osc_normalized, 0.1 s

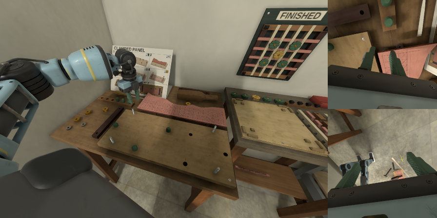R 379 -399 955, 0 1 -100, 1 -100 -1, 110. L 559 410 877, -1 0 -100, 98 -21 -1, 35. Base. Head 29 41. Camera 215 40 1227, 66 36 -66, 48 -88 0

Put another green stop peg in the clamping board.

[0.000, 0.000, 0.000, 0.000, 0.000, 0.000, -1.00, 0.025, 0.103, -0.017, 0.000, 0.000, 0.000, 0.37, 0.000, 0.000, 0.000, 0.000, 0.000]
